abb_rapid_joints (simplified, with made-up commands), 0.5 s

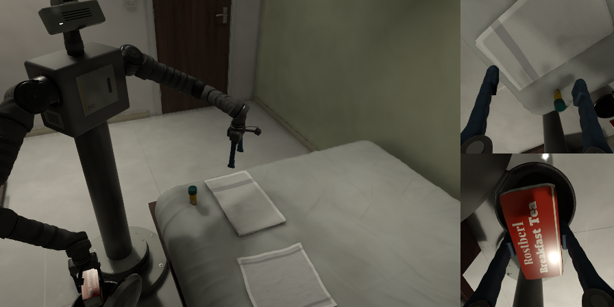R joints 26 58 -87 92 58 -52 105, 285 -374 514, -1 0 -100, -61 -79 0, 67. L joints 49 43 -48 87 102 -122 83, 565 324 829, 0 0 -100, 17 -99 0, 124. Camera 1096 -800 1717, -37 73 -57, 88 47 4
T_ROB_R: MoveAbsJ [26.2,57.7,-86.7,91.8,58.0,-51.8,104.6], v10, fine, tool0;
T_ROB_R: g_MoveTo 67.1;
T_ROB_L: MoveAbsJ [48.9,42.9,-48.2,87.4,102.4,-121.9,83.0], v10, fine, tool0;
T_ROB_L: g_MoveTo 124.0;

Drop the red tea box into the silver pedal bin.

T_ROB_R: MoveAbsJ [22.3,41.4,-88.0,61.8,59.6,-36.3,89.6], v300, fine, tool0;
T_ROB_R: g_MoveTo 61.2;
